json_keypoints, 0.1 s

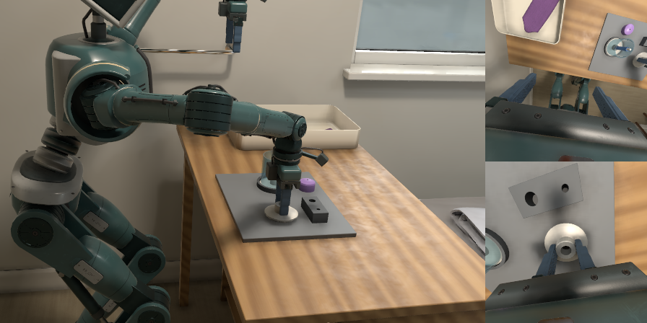R 468 -276 41, 1 0 -100, -1 -100 0, 35. L 395 132 352, 0 0 -100, 0 -100 0, 110. Base. Camera 88 -1515 691, 20 90 -39, 98 -18 7
{"right": {"points": [467.5, -276.3, 160.5, 468.4, -248.3, 40.7, 468.1, -303.0, 40.4]}, "left": {"points": [395.3, 131.8, 472.1, 395.4, 66.8, 352.2, 395.3, 196.8, 352.1]}, "base": [0.0, 0.0, 0.000]}

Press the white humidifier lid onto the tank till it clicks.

{"right": {"points": [469.1, -265.3, 179.5, 470.0, -254.7, 59.6, 469.9, -274.7, 59.5]}, "left": {"points": [395.2, 131.8, 472.2, 395.4, 66.8, 352.2, 395.2, 196.8, 352.2]}, "base": [-0.2, -0.1, 0.000]}
